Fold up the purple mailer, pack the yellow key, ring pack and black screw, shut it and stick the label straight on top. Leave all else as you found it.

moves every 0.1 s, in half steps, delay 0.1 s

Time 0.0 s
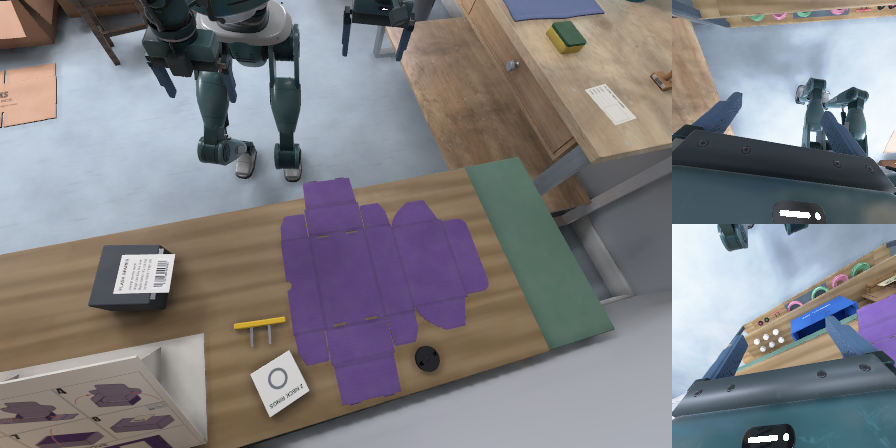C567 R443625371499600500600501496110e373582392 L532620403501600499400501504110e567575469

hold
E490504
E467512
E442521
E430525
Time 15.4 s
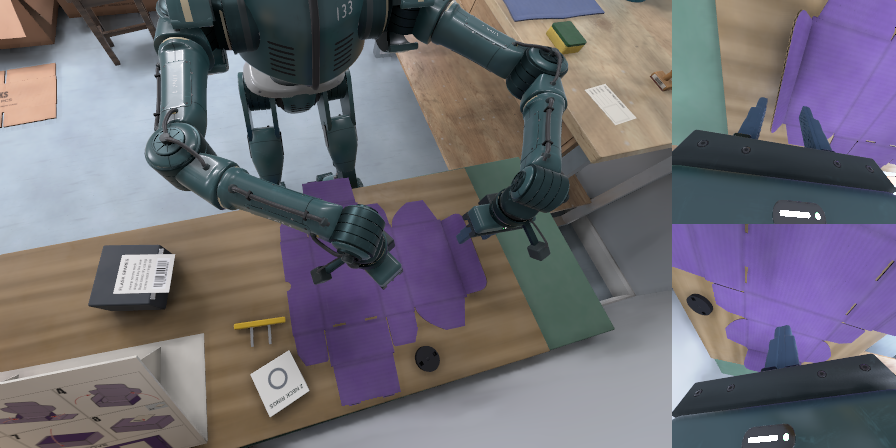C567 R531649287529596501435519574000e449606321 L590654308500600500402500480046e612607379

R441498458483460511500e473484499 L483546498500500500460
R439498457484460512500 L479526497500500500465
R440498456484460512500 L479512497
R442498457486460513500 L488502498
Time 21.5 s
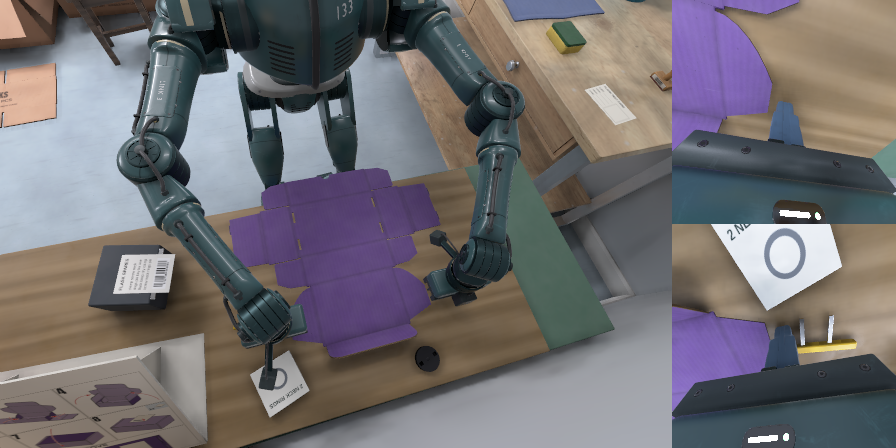C567 R484673259501600494403500476000e437612321 L574671280502600491597500523000e587611357

R524516506 L481506494
R524512506 L482504495
R519506506 L487496495
R511496504501500498500 L492488498
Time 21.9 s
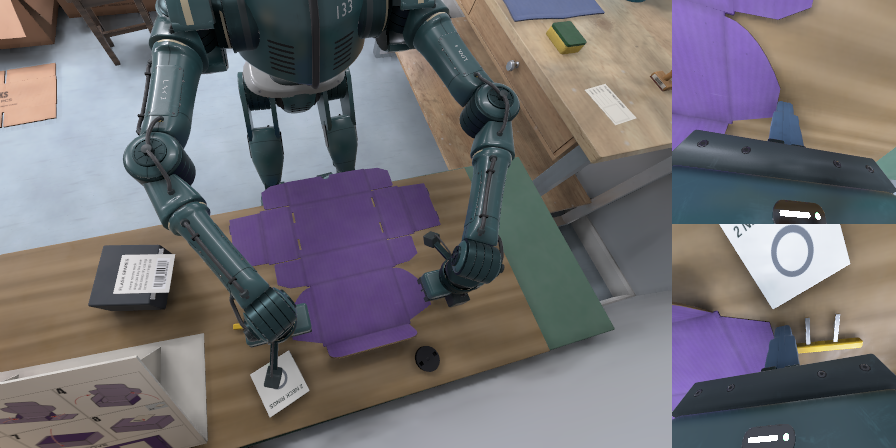C567 R486673260501600494403499476000e439612321 L571672279503600491597499523000e585611357

R510482503 L493474496
R512470502 L490466497
R518462505 L481464497
R527462508 L473462495
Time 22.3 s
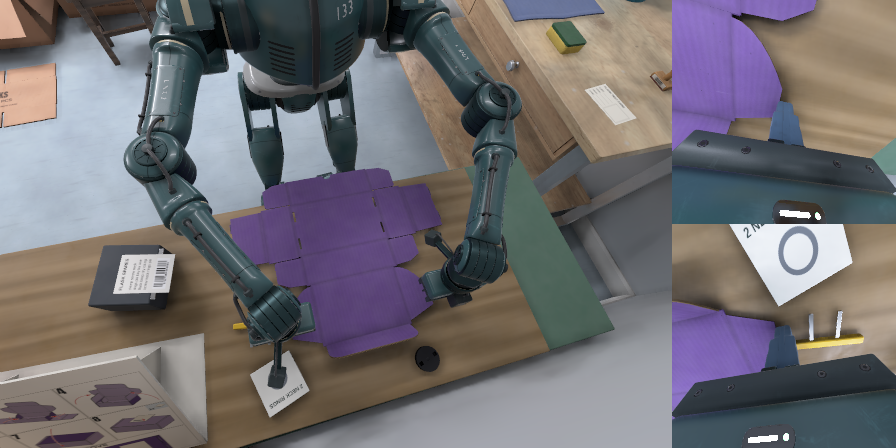C567 R488670260500600495403499477000e440611320 L570668279503600492597499524000e585609356

R538462509 L464460491
R543466510 L459466491
R548478513502498492500 L456480489499502506500
R551492512504498489500 L456492489499502511500
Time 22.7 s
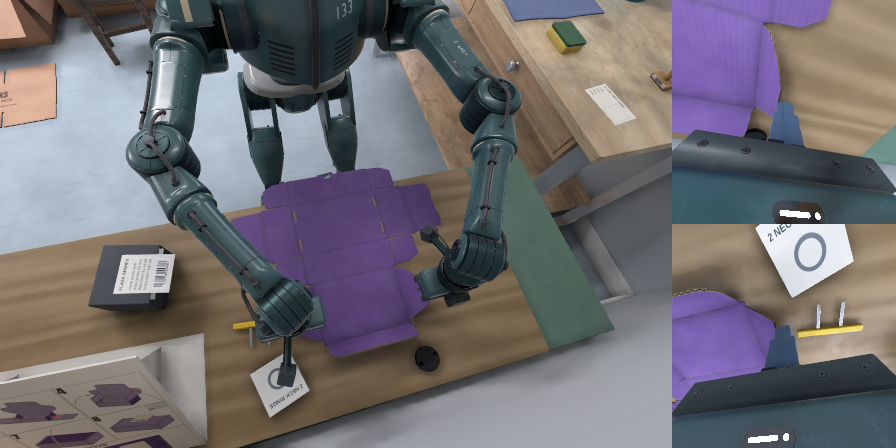C567 R493661261500600494403499477000e443607320 L564660277503600491597500524000e581606355

R552508513505498482500 L456504489498502517500
R546512512504500480500 L457508490496502520500
R543514512504500480500 L456512489496502520500
R544518511505498478500 L456520489496502520500e494514499
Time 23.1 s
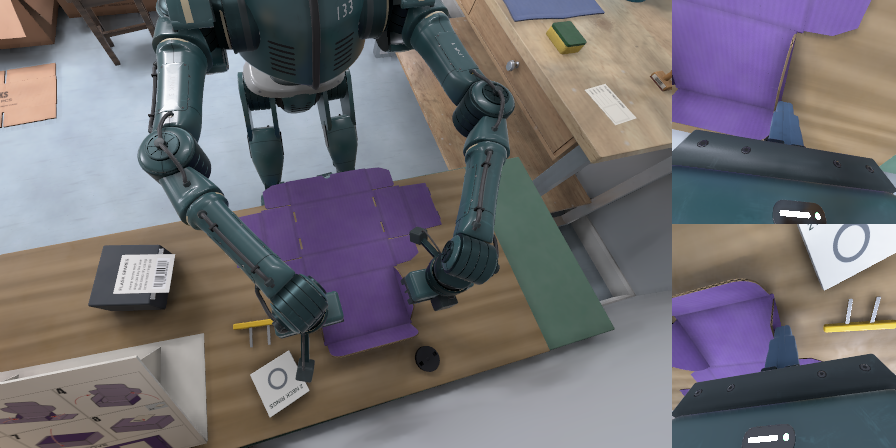C567 R503661264512599497403511476000e446609321 L555659275491599489597511522000e579607354

R540528510505498478500 L462530491495502522500
R530536507505498478500 L469534494495502522500
R522540505505498482500 L477538496497502519500
R512536502503500486500 L484536496497500514500
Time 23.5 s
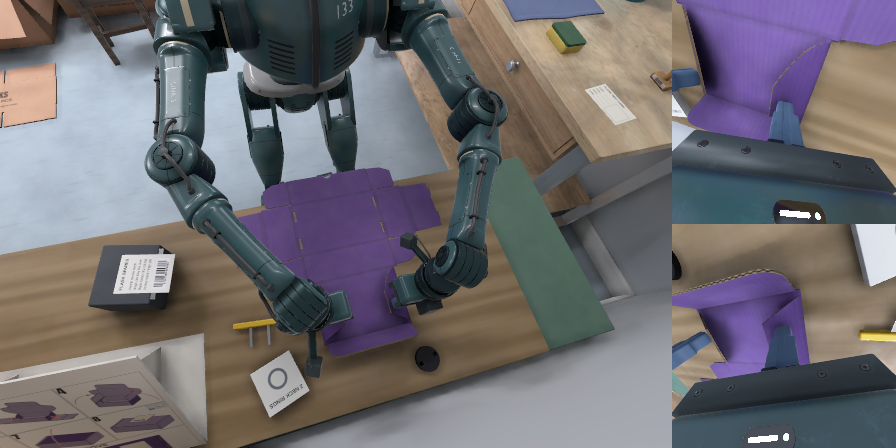C567 R511667266528596501407527475000e446614321 L547665273476596486594527520000e578612354

R506522501502500492500 L492522498498500508500
R503506499 L498504499
R498490499498500508500 L502486501501500494500
R492470498496500516500e506466497 L508466502503498486500
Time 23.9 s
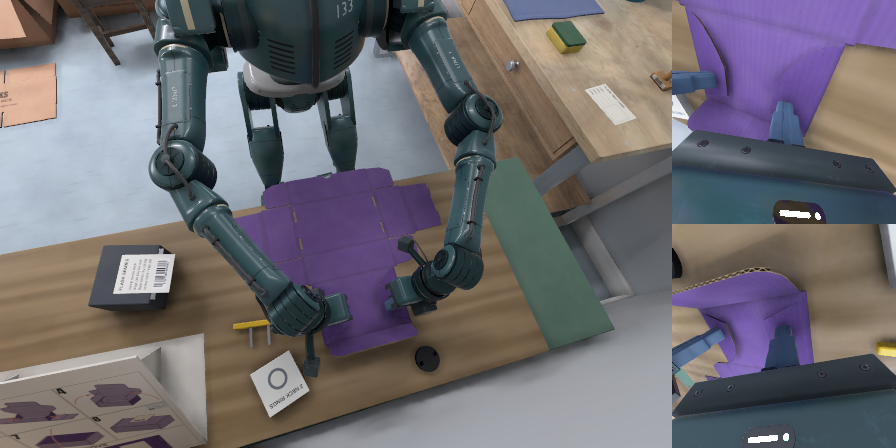C567 R513671266534594503409534476000e446617322 L545669273469594484592534519000e579616354

R486452497495502518500 L516450504504498480500
R481444494496502520500 L520444504505498478500
R473442492496500520500 L529442505504498480500
R465446492494500519500 L537446507505498482500
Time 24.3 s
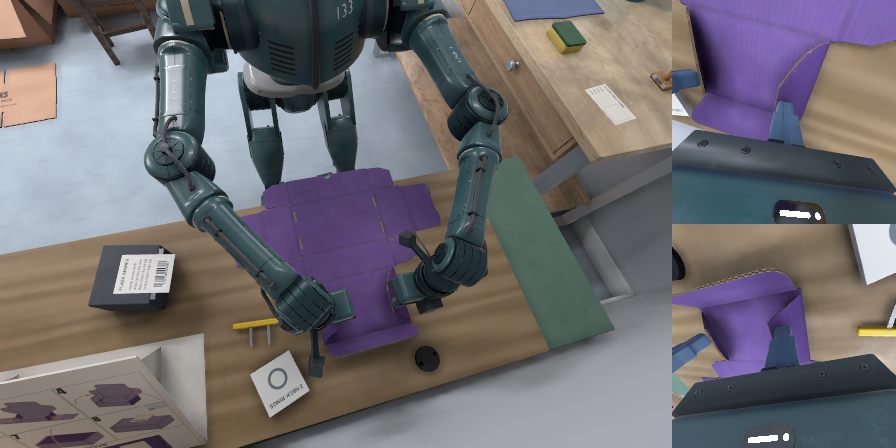C567 R510662266522598500405521476000e448610321 L548660274482597487596521521000e577609353

R475466495 L527468505504498489500
R490488497500500504500
hold
L500500500
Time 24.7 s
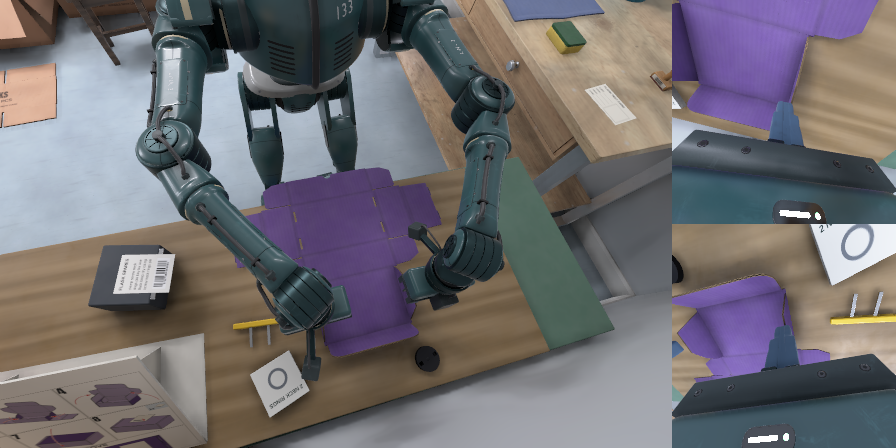C567 R505654264513599498404512475000e448605321 L553652275491599489597512523000e577604353

hold
hold
R495502504 L503500506e511492504
R469500528501500503500 L519500540504500497500
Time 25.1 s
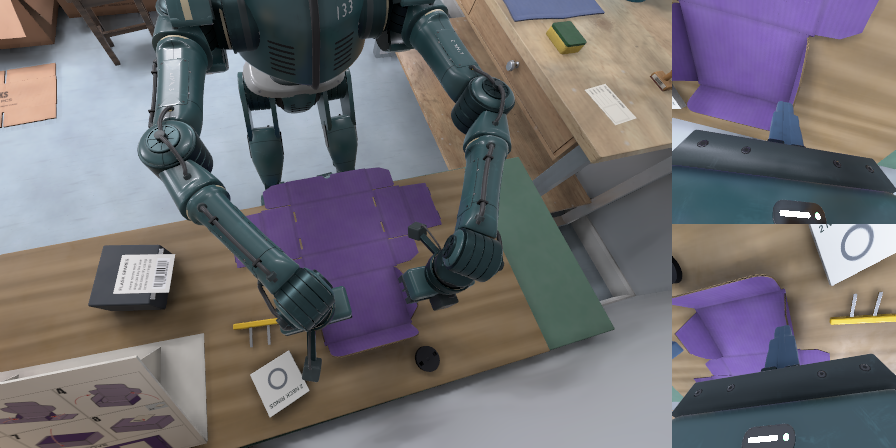C567 R505654264513599498404512475000e448605321 L553652275491599489597512523000e577604353

R435502556502502508500 L536502579507500495500
R420506568501502510500 L545508597508500493500
R421512569502500508500e398502510 L545514597508500493500
R423528565504500509500e411506517 L542528594510500494500
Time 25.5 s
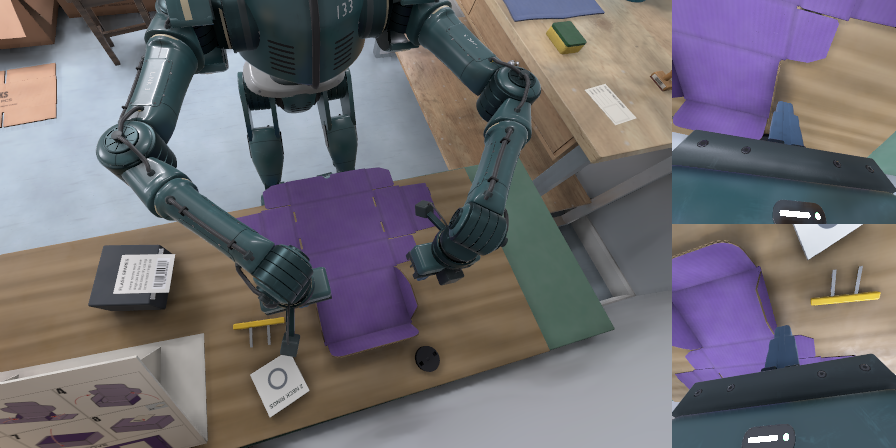C567 R496655272509600498403508476000e430606321 L558653286494599492597508523000e593603361

R429544559504500509500e426514519 L541542588510500494500
R441560550504500509500e442522518 L534560576509500496500
R453568540e457526515 L526570560506500497500
R473564524501500503500 L516566534e515522518
